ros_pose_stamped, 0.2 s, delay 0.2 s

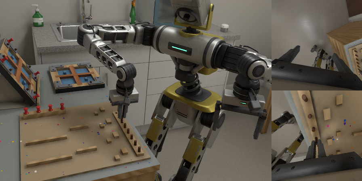R 350 -88 58, -6 -13 -99, 90 -45 0, 8. L 330 370 204, 0 0 -100, 42 -91 0, 110. Base. Camera 1069 597 671, -68 -58 -45, -67 74 6
right_pose: {position: {x: 0.3505, y: -0.0885, z: 0.0582}, orientation: {x: 0.848, y: 0.525, z: -0.060, w: 0.037}}
right_gripper: {position: 0.0084}
left_pose: {position: {x: 0.3298, y: 0.3697, z: 0.2039}, orientation: {x: -0.976, y: -0.217, z: 0.001, w: 0.000}}
left_gripper: {position: 0.1100}
base: {forward: 0.0000, left: 0.0000, turn_left: 0.000}

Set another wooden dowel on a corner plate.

right_pose: {position: {x: 0.3489, y: -0.1522, z: 0.1004}, orientation: {x: 0.848, y: 0.525, z: -0.061, w: 0.037}}
right_gripper: {position: 0.0003}
left_pose: {position: {x: 0.3295, y: 0.3694, z: 0.2039}, orientation: {x: -0.976, y: -0.217, z: 0.001, w: 0.000}}
base: {forward: -0.0001, left: 0.0000, turn_left: 0.000}
